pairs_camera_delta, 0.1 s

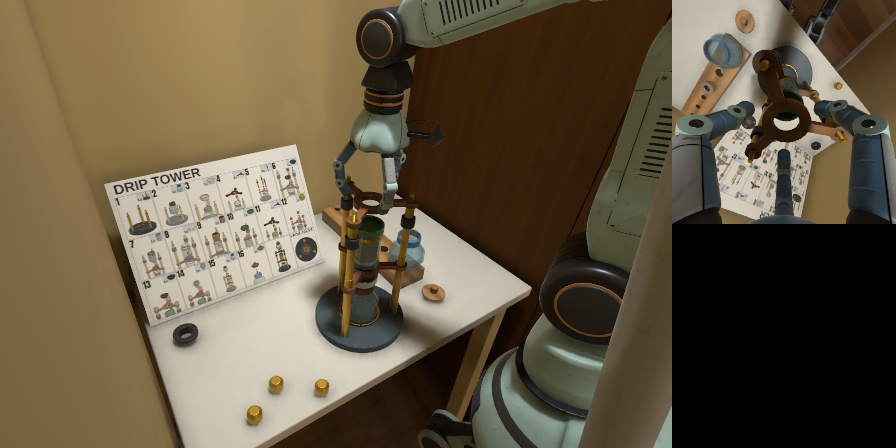R 65 -55 700, -4 82 57, -69 38 -61, 76, tips 0 -46 146, 40 23 146, -40 23 146. Base. Camera 659, 4 -82 -56

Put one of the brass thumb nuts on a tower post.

position x=+1 y=-6 z=-5 rotation rx=-0.1 ry=+0.0 rz=-0.1 grip=-1 thumb thumb_x=+0 thumb_y=+0 thumb_z=+0 index index_x=+0 index_y=+0 index_z=+0 middle middle_x=+0 middle_y=+0 middle_z=+0 | base forward=+0 left=+0 turn_left=+0.0
